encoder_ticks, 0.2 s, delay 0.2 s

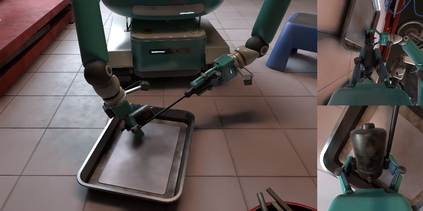R joints 14 94 48 0 46 58, 549 -145 30, -13 37 -92, 94 33 0, 85. L joints 22 80 91 85 47 92, 513 59 145, 31 -85 -42, 13 -40 91, 22. Torso joints 18. Camera 1184 -122 566, -81 7 -58, 9 100 0
2210,3120,2590,2046,2569,2705,85,2304,2960,3089,3014,2581,3089,22,18

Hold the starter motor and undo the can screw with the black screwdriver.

2208,3116,2595,2049,2570,2699,75,2309,2953,3096,3008,2581,3402,0,18
